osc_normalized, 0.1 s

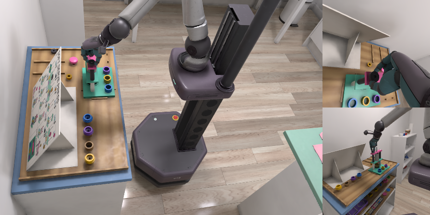R 522 -1 226, -1 1 -100, 89 -45 -1, 13, tips 14 27 124, 15 65 125, 7 45 63, -11 42 56, -22 42 51. Base. Camera 546 880 1116, -25 -55 -79, -97 19 17

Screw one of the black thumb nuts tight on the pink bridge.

[0.002, -0.002, 0.001, -0.002, -0.002, -0.326, 1.00, 0.000, 0.000, 0.000, 0.000, 0.000, 0.000, 0.000, 0.000, 0.000, 0.000, 0.000, 0.000, 0.000, 0.000, 0.000, 0.000, 0.000, 0.000]
